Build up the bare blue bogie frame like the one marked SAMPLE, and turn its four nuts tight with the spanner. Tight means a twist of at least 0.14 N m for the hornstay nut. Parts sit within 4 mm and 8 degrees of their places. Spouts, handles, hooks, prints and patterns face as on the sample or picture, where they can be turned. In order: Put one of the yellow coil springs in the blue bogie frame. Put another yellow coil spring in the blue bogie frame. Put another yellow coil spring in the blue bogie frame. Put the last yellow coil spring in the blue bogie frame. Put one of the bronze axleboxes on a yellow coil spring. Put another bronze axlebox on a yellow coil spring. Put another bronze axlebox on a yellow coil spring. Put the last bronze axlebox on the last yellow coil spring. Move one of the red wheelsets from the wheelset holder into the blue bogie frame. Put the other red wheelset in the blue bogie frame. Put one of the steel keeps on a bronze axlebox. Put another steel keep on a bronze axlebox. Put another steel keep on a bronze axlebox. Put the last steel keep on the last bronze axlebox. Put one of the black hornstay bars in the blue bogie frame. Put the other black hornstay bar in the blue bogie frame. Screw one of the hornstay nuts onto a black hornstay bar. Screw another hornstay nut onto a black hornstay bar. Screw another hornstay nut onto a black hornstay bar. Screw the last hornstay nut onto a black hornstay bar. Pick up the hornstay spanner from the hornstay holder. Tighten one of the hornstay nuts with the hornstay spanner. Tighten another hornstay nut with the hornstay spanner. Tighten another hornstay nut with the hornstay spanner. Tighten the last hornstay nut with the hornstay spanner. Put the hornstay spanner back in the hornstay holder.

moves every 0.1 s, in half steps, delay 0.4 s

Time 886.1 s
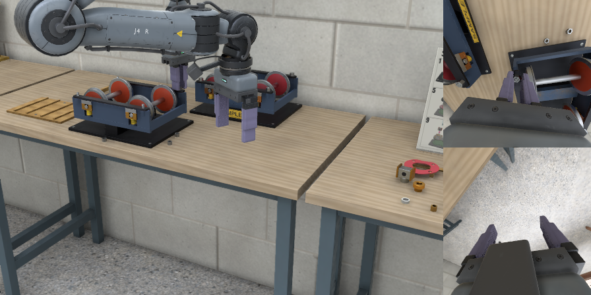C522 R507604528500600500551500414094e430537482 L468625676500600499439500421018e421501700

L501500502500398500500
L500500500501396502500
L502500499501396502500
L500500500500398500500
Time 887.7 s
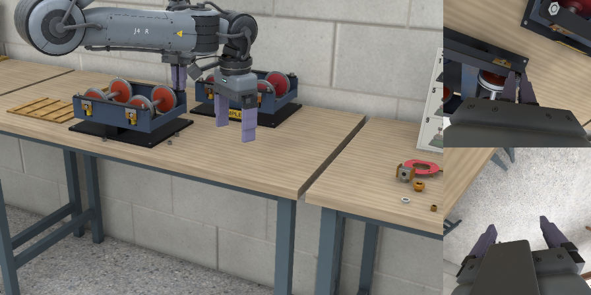C522 R507604528500600500551500414094e430537482 L468625676500600499586500449012e415506698

L501500497500606500500
L501500497500606500500
L501500497499606498500
L501502497499600498500
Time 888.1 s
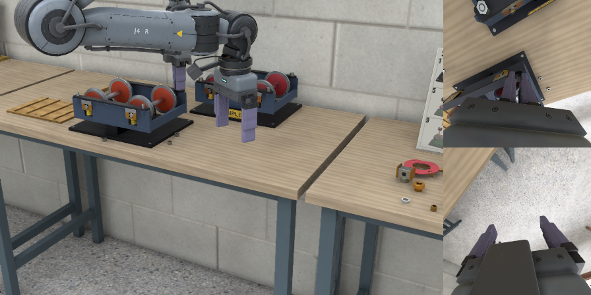C522 R507604528500600500551500414094e430537482 L468625676500600499522500403012e418504699

L501500497499562498500
L501500497497522499500
hold
hold
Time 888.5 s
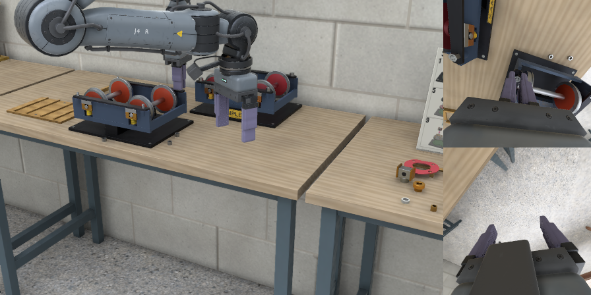C522 R507604528500600500551500414094e430537482 L468625676500600500447500415012e421502700

L500500496500498500506
hold
hold
hold
L501496502
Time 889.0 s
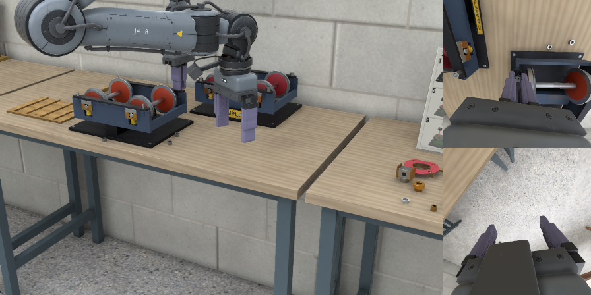C522 R507604528500600500551500414094e430537482 L468625676500600500438500421012e421501700

L499474503
L500454500500500500509
L500458487
L500476469500498500500
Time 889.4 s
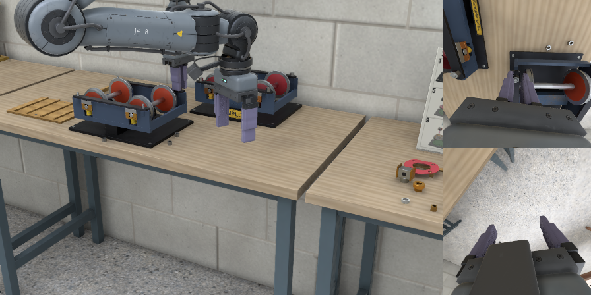C522 R507604528500600500551500414094e430537482 L468625676500600500439500421018e421501700

L502502445500496500500e525510497
L501526430500496500500
L502542423500496500500
L500552424501496502500
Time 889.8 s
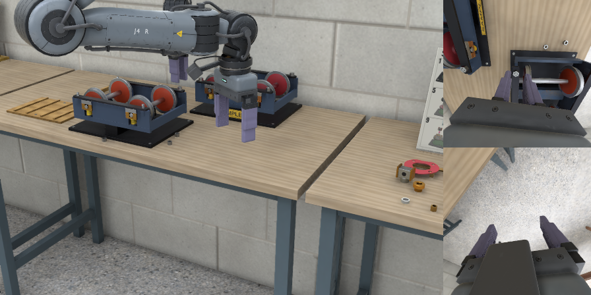C522 R507604528500600500551500414094e430537482 L468617674500600500439500421027e418498701

L500560433500494500500
L501566444
L498568461500496500500
L500562478
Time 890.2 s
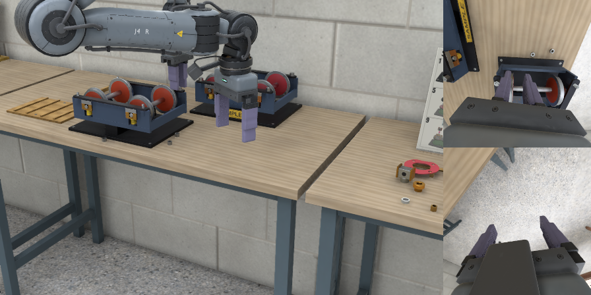C522 R507604528500600500551500414094e430537482 L468623659500600500441500419027e428506698

L500544491
L500524500
L501512502
L501506502
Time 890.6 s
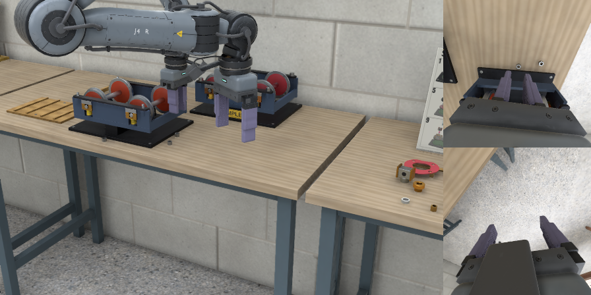C522 R507604528500600500551500414094e430537482 L468637648500600500444500417027e434517692

hold
hold
L500506500500492500500
L503512501500484500500
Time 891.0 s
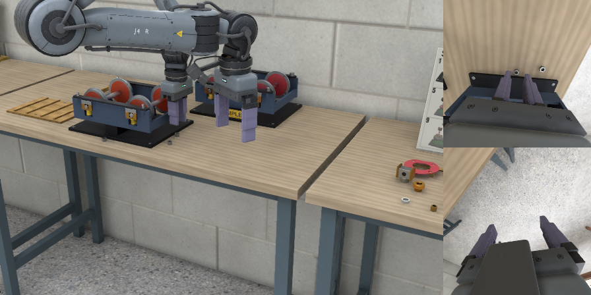C522 R507604528500600500551500414094e430537482 L468643647500600500444500417027e435519691

L503518501500478500500
L503522501502478499500
L500528500500486500500
L500532500500494500500
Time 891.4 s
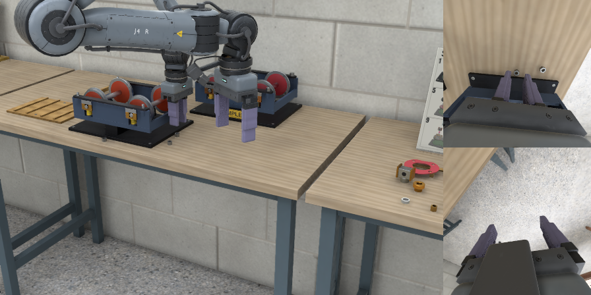C522 R507604528500600500551500414094e430537482 L468644648500600500448500415027e434520690

L501526502
L499516498500500500483
L500508500
L501504502
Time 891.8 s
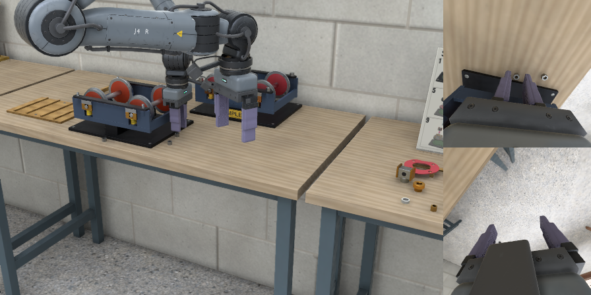C522 R507604528500600500551500414094e430537482 L469650648500600500459500409027e435524687

L500502500
hold
hold
hold
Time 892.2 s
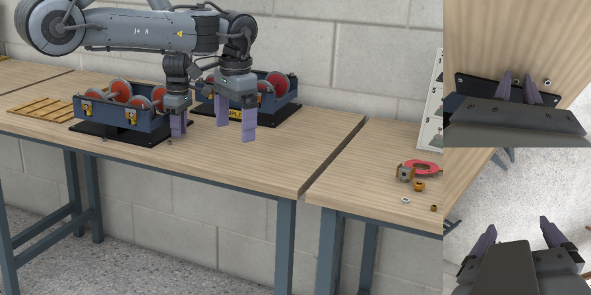C522 R507604528500600500551500414094e430537482 L468653648500600500459500409027e435526686

hold
L500478500
L500452500500498500500
L498424505500484500500
L495404507500472500500e469448536
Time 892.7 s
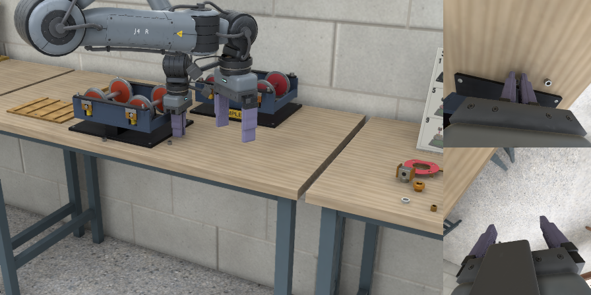C522 R507604528500600500551500414094e430537482 L468653648500600500459500409012e435526686

L489394514500466500500
L480394523500464500500
L468400534501462502500
L456410546501462502500
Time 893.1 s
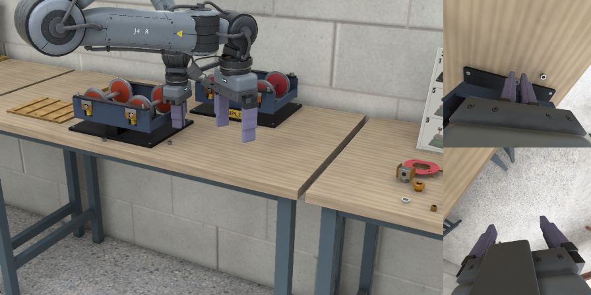C522 R507604528500600500551500414094e430537482 L468640648500600500467500406012e430517692

L445428561498462501500
L434448570498464501500
L429468577500464500500
L426484581500462500500
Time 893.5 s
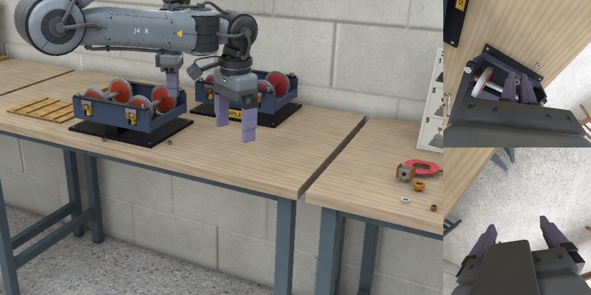C522 R507604528500600500551500414094e430537482 L463617654500600501493501400012e416504699

L424498582500462500500
L424506582500464500500
L426512581500464500500
L425516584500464500500
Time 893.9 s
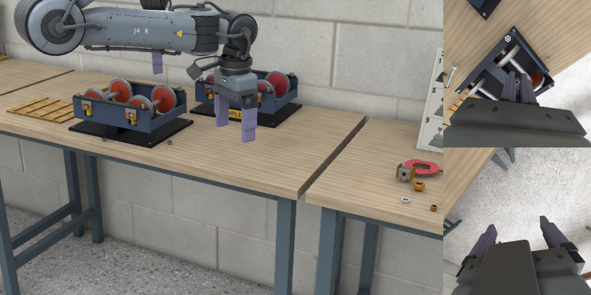C522 R507604528500600500551500414094e430537482 L449607670500600500521500402012e393491699

L424518582500464500500
L427522578500464500500
L439532566500468500500
L452538553501474502500
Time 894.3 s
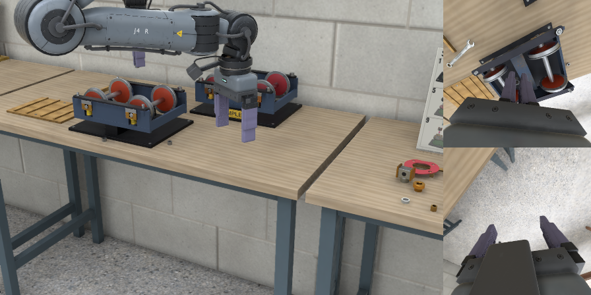C522 R507604528500600500551500414094e430537482 L432609688500600500548500412012e380483695

L476532528501484502500
L493522508
L500512500
L500506500502500499500
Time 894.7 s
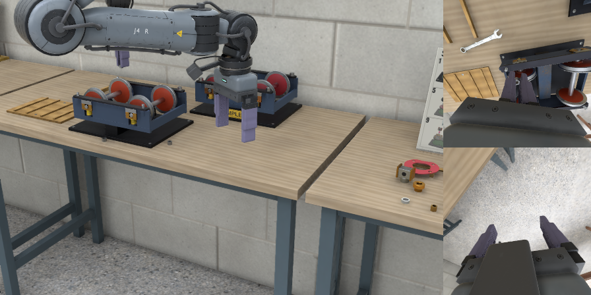C522 R507604528500600500551500414094e430537482 L418615704500600500568500427012e379483694

hold
hold
hold
L500504500
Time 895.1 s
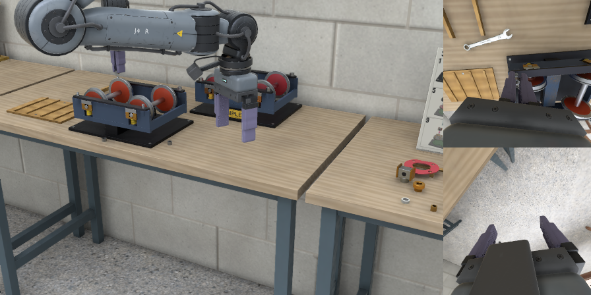C522 R507604528500600500551500414094e430537482 L416619706500600500572500430012e380484694

L501508502
L501516502
L500520500
hold
L500504500
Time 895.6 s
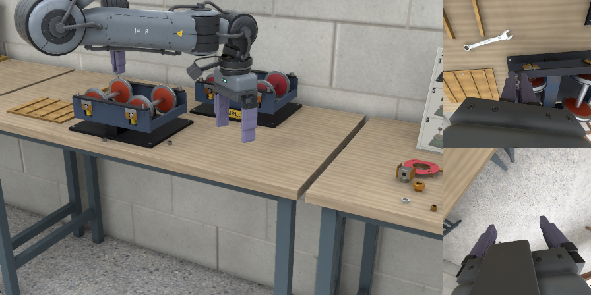C522 R507604528500600500551500414094e430537482 L416620707500600500572500430012e381485695

hold
hold
L500502500
L500506500500500500506
